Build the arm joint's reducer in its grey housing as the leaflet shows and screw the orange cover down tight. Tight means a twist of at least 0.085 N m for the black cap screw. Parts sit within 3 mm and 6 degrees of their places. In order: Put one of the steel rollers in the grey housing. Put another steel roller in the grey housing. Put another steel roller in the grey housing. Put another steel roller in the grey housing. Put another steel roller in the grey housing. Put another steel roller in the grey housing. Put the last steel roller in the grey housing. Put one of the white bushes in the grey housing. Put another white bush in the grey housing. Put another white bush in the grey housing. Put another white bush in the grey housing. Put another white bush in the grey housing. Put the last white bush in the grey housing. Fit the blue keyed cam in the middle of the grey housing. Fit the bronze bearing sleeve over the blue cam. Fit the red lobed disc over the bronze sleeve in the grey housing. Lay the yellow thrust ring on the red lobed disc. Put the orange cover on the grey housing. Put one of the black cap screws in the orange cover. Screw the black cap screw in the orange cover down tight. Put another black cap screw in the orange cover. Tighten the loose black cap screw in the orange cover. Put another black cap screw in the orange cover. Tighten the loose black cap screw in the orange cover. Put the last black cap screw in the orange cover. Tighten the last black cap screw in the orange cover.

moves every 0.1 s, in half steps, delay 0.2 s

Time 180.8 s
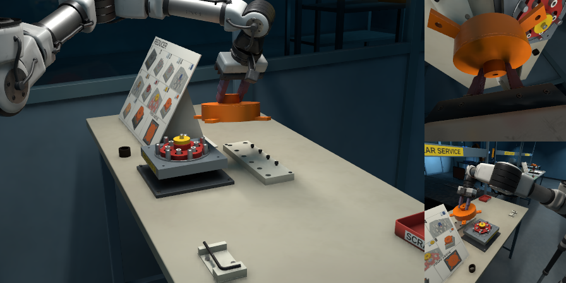C520 R506581554471585543411493455043e435518543

R471496486518488501500e498482493
R469496485515492500500
R478496488
hold
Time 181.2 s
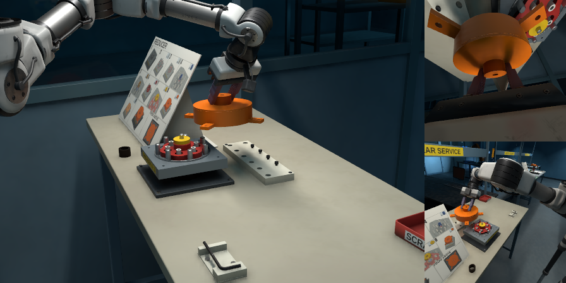C520 R502581552468579552415500447043e435516542

R501496498500498500500
hold
hold
R488498492
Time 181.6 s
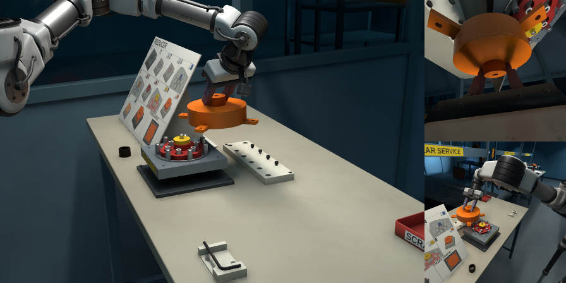C520 R499581551467578554416502446043e434514542

R468498481
R450498472
R439496465e462480504
R434498461501498502500e462478502
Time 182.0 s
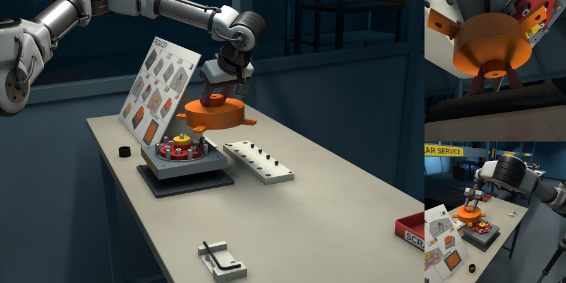C520 R496581549467578554416502445043e432514543

R435498459e462480502
R443508466e470492504
R459522476e482504505
R477532487499498502500e498514506
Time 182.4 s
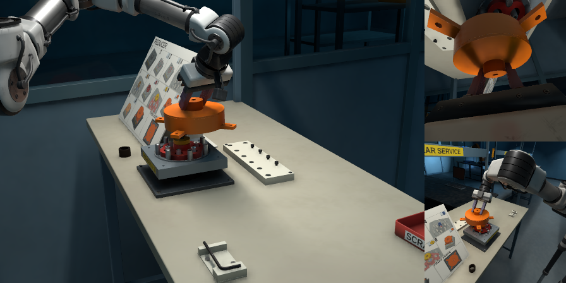C520 R482581541466577554416502445043e422510544

R491536493e509518507
R499526498499500502500e509514505
R501512498e506506502
hold
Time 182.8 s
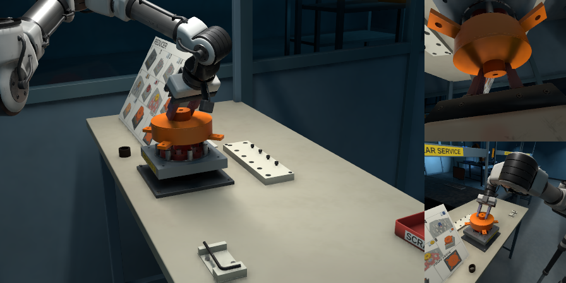C520 R478587539465577554417501444043e422512545

hold
hold
R500498500
R498502499
R496506501
